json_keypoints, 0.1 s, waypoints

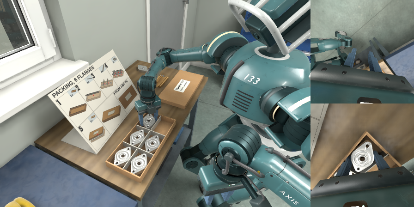R 404 -168 27, 0 1 -100, -97 -26 0, 63. L 310 298 180, 0 0 -100, 100 0 0, 36. Base. Camera 515 496 679, -16 -76 -63, -98 21 0
{"right": {"points": [404.2, -169.2, 147.2, 443.8, -156.8, 27.2, 363.5, -178.4, 27.2]}, "left": {"points": [311.0, 298.5, 300.0, 338.6, 298.2, 179.9, 282.3, 298.3, 180.1]}, "base": [0.0, 0.0, 0.000]}

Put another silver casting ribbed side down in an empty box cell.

{"right": {"points": [404.0, -169.4, 139.6, 439.2, -158.1, 19.6, 368.1, -177.2, 19.5]}, "left": {"points": [311.4, 297.6, 300.6, 338.9, 297.6, 180.5, 282.5, 297.4, 180.8]}, "base": [-0.7, -0.3, -0.001]}
